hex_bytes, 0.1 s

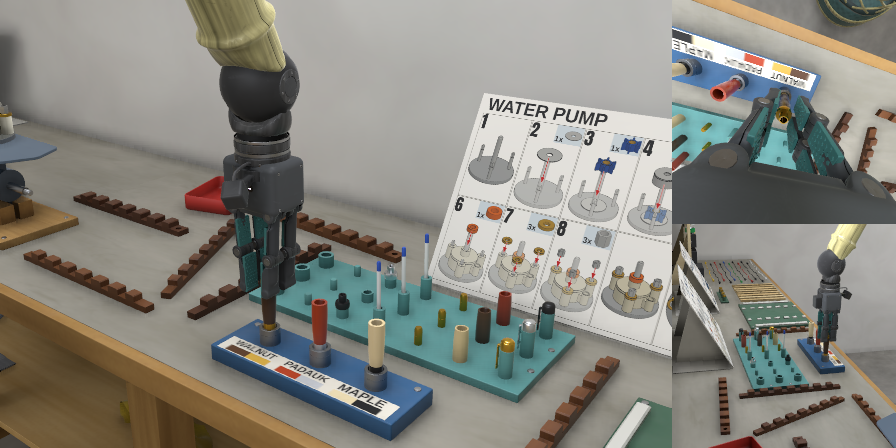R -83 395 839, 0 100 0, -79 0 61, 22. Base. Camera 509, 0 37 93, 100 0 0

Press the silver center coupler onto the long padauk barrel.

7FB8027EB800800800B9E800800800
